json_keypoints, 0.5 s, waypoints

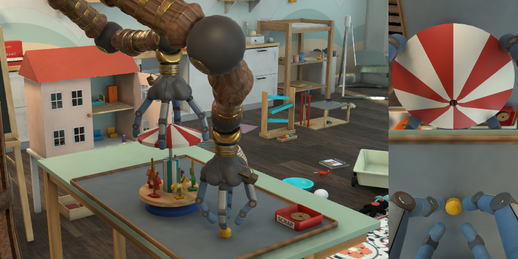R 507 -268 65, 0 0 -100, -82 57 0, 46, tips 0 -33 179, 33 0 178, 0 33 178, -32 0 178. L 459 -8 240, 0 0 -100, 57 82 0, 188, tips 0 104 180, 104 0 179, 0 -104 179, -104 0 179. Camera -140 -1477 679, 40 88 -26, 91 -42 -1
{"right": {"points": [506.6, -268.3, 185.3, 533.6, -287.1, 65.3, 479.8, -249.3, 65.3], "thumb": [0.0, -32.8, 178.6], "index": [33.2, 0.0, 178.4], "middle": [-0.3, 32.5, 178.3], "ring": [-32.5, 0.3, 178.3]}, "left": {"points": [459.0, -7.9, 360.0, 518.7, 77.8, 240.2, 399.0, -92.8, 239.8], "thumb": [0.0, 104.2, 179.7], "index": [103.8, -0.3, 179.2], "middle": [-0.1, -103.7, 179.0], "ring": [-103.8, 0.4, 178.9]}}

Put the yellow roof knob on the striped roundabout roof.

{"right": {"points": [505.7, -266.2, 148.3, 530.4, -283.4, 28.4, 481.6, -249.1, 28.3], "thumb": [0.0, -27.8, 178.6], "index": [28.7, 0.0, 178.4], "middle": [-0.3, 28.0, 178.3], "ring": [-28.0, 0.3, 178.3]}, "left": {"points": [459.6, -5.8, 329.9, 515.0, 73.8, 210.0, 404.0, -84.8, 209.8], "thumb": [0.0, 88.9, 182.9], "index": [75.0, -1.6, 184.1], "middle": [0.1, -77.3, 184.0], "ring": [-75.8, 0.4, 183.6]}}
